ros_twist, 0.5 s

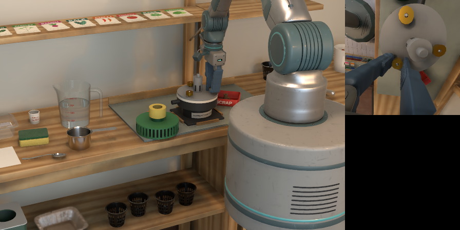R 643 79 115, 1 1 -100, 98 20 1, 23. Base. Camera -1252 515 867, 90 -14 -41, -15 -99 2

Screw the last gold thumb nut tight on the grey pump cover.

twist: {linear: {x: -0.001, y: -0.009, z: 0.000}, angular: {x: 0.00, y: 0.00, z: -0.66}}
gripper: {position: 0.015}
cmd_vel: {linear: {x: 0.000, y: 0.000}, angular: {z: 0.000}}
